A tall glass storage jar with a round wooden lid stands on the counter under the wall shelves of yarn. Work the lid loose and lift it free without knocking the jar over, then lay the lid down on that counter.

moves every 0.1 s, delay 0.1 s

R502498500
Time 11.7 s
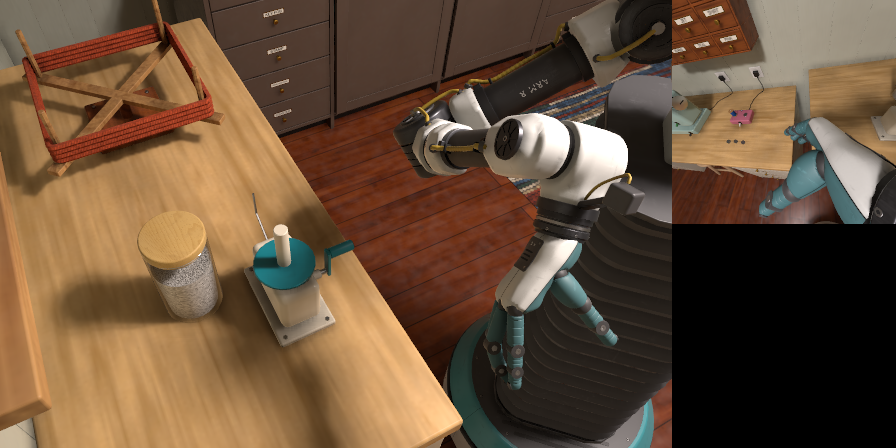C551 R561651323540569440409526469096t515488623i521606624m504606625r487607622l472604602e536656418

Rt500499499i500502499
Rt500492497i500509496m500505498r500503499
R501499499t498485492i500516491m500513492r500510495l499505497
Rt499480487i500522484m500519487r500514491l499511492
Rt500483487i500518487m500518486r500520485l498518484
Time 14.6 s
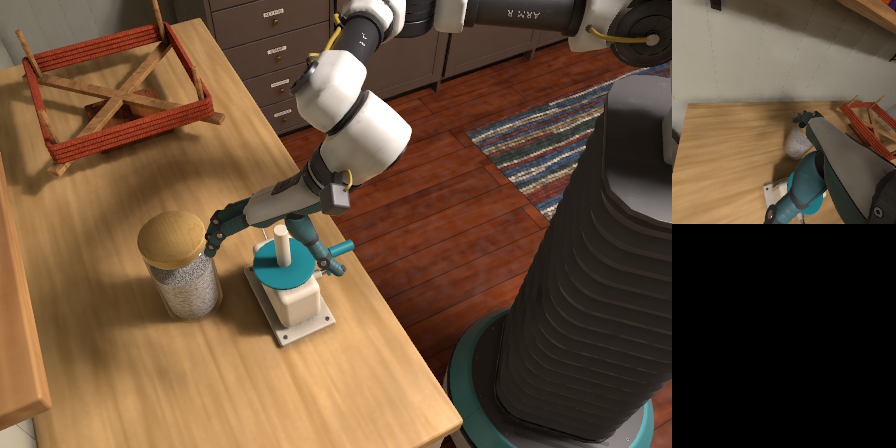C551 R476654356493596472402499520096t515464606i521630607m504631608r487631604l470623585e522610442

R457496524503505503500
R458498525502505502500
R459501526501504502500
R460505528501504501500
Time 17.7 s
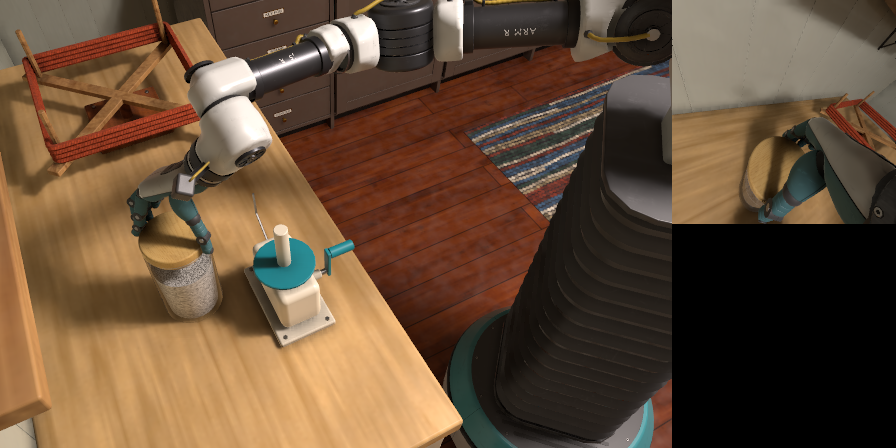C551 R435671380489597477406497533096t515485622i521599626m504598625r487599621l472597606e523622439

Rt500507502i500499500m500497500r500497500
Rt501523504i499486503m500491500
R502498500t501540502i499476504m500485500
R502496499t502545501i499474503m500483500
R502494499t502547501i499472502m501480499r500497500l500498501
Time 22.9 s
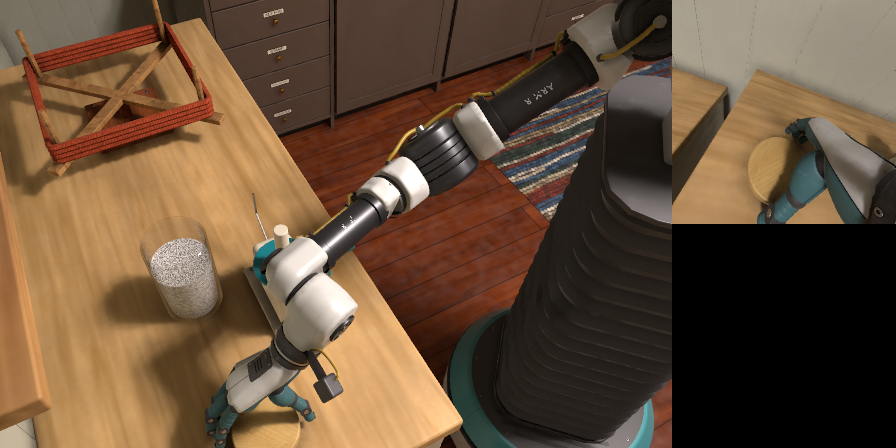C551 R472708322504597475404498474096t516474615i522615619m504615620r488612618l473608600e538656408

R503473500497500505500t499502501
R504467500494500509500m500502499
R504464501492500510500l499504497
R505464500491500511500
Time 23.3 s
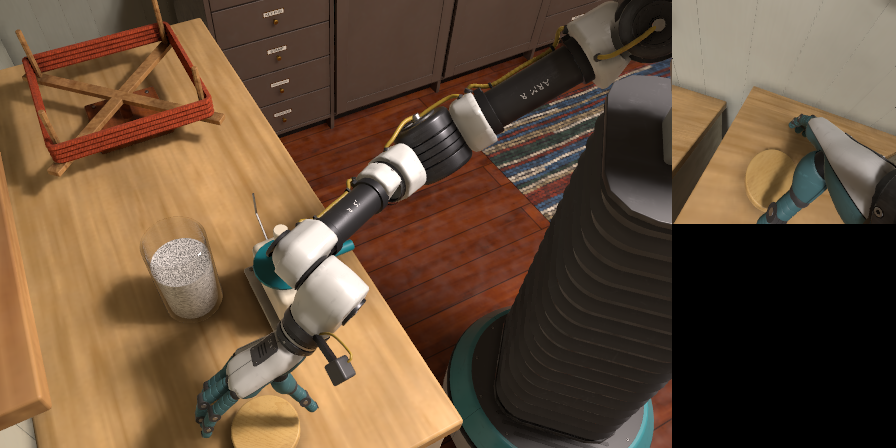C551 R473697322496595469404487474096t515474615i522620615m504620616r488621613l473611597e536655414

R506465498491500511500l499504497
R507466496492500510500l499503497
R506470496493498508500
R505477496494497506500
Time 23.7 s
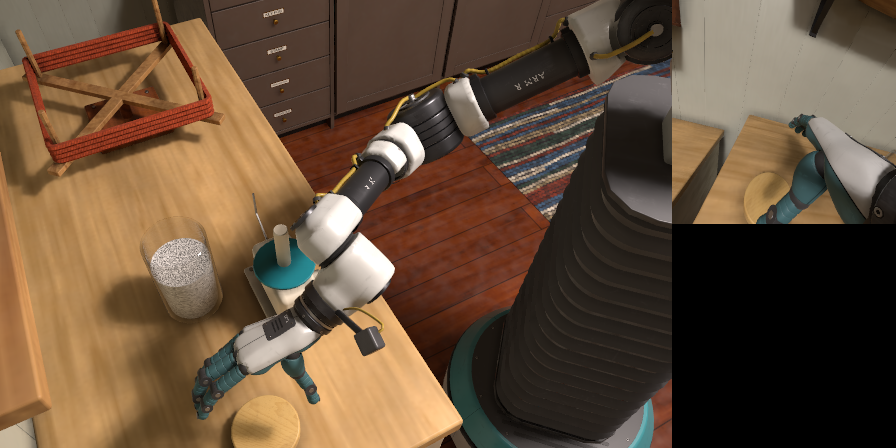C551 R474682320481588457408469477096t515474615i522620615m504620617r488621613l472615594e534653422

R503487498497498504500
hold
hold
hold
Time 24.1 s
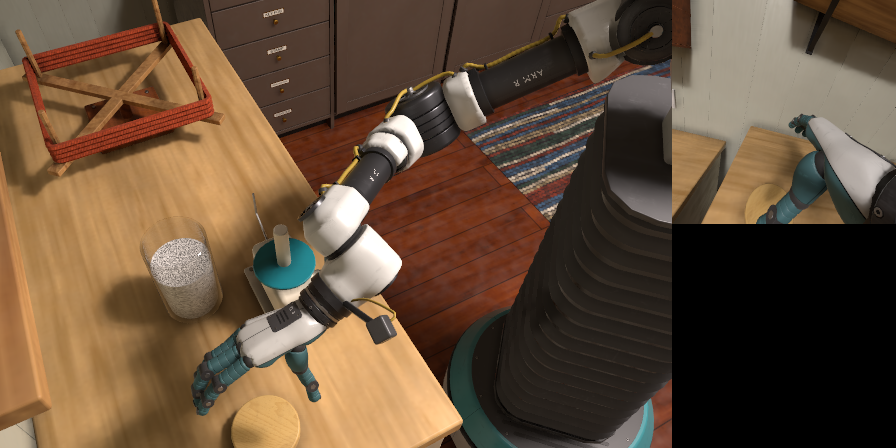C551 R475678319478586453410464476096t515474615i522620615m504620617r488621613l472614595e533651424

hold
hold
hold
hold
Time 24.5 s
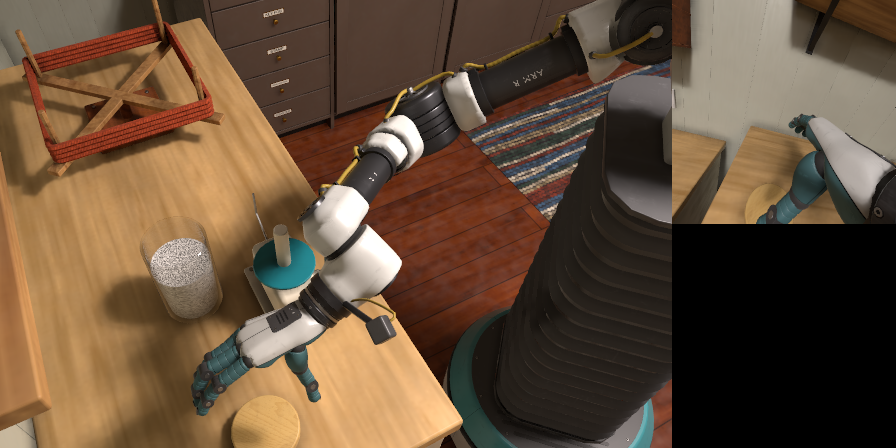C551 R475678319478586453410464476096t515474615i522620615m504620617r488621613l472614595e533651424

hold
hold
hold
hold
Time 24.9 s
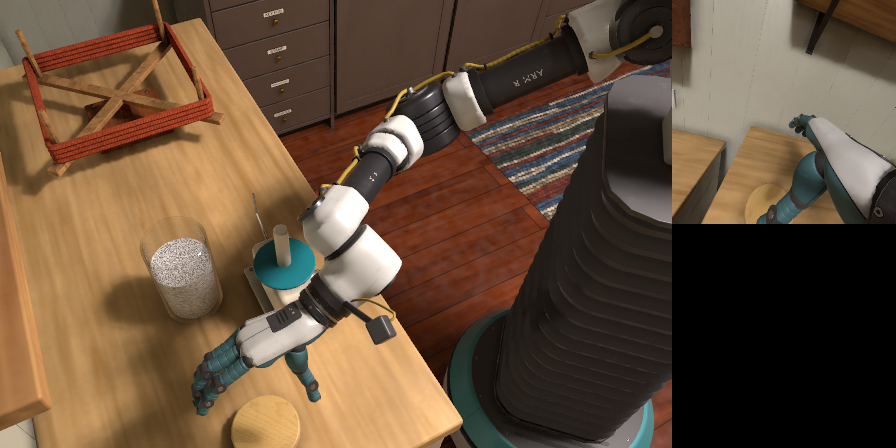C551 R475678319478586453410464476096t515474615i522620615m504620617r488621613l472614595e533651424

done
